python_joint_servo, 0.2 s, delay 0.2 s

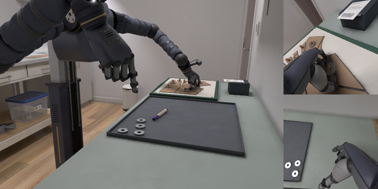R joints 10 68 19 100 84 -101 35, 426 -456 255, -26 48 -84, 88 -23 -41, 72, tips 15 -12 123, 15 106 124, 6 44 75, -10 40 66, -21 39 60. L joints 71 71 -105 102 34 -69 129, 495 472 18, 16 -6 -98, -33 -94 0, 25, tips 17 -19 107, 17 -73 108, 7 -45 65, -10 -41 58, -22 -41 52. Torso joints 714. Base. Camera 687 -977 363, -34 90 -26, 94 35 0
right.servo_j([0.177, 1.181, 0.327, 1.751, 1.461, -1.762, 0.604])
right.gripper.move(0.072)
right.move_thumb(0.015, -0.012, 0.123)
right.move_index(0.015, 0.106, 0.124)
right.move_middle(0.006, 0.044, 0.075)
right.move_ring(-0.010, 0.040, 0.066)
right.move_little(-0.021, 0.039, 0.060)
left.servo_j([1.241, 1.234, -1.830, 1.778, 0.596, -1.198, 2.244])
left.gripper.move(0.025)
left.move_thumb(0.017, -0.019, 0.107)
left.move_index(0.017, -0.073, 0.108)
left.move_middle(0.007, -0.045, 0.065)
left.move_ring(-0.010, -0.041, 0.058)
left.move_little(-0.022, -0.041, 0.052)
torso.move(0.714)
base.move(0.000, 0.000, 0.000)

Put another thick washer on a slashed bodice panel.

right.move_middle(0.006, 0.043, 0.075)
left.servo_j([1.266, 1.257, -1.811, 1.814, 0.617, -1.229, 2.211])
left.gripper.move(0.031)
left.move_thumb(0.016, -0.015, 0.107)
left.move_index(0.016, -0.079, 0.108)
left.move_middle(0.007, -0.044, 0.071)
left.move_ring(-0.010, -0.041, 0.060)
left.move_little(-0.021, -0.040, 0.056)
